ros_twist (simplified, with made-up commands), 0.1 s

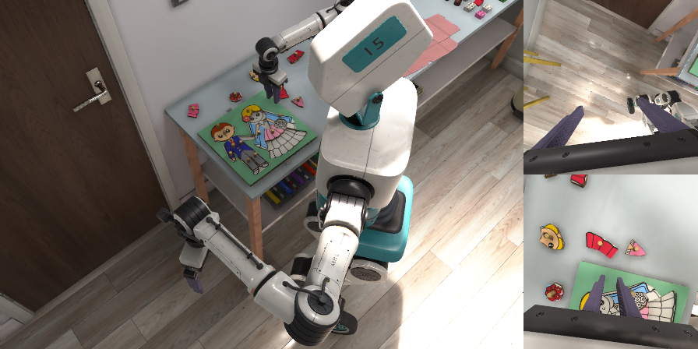R 395 -366 58, -6 -11 -99, -89 45 0, 27. L 349 404 267, 0 0 -100, 0 -100 0, 128. Base. Camera 84 754 1304, 17 -52 -84, -96 -28 -2

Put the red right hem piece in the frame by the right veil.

right_twist: {linear: {x: -0.017, y: -0.230, z: 0.006}, angular: {x: -0.12, y: 0.10, z: -0.08}}
right_gripper: {position: 0.027}
left_twist: {linear: {x: 0.000, y: 0.000, z: 0.000}, angular: {x: 0.00, y: 0.00, z: 0.00}}
left_gripper: {position: 0.128}
cmd_vel: {linear: {x: 0.000, y: 0.000}, angular: {z: 0.00}}
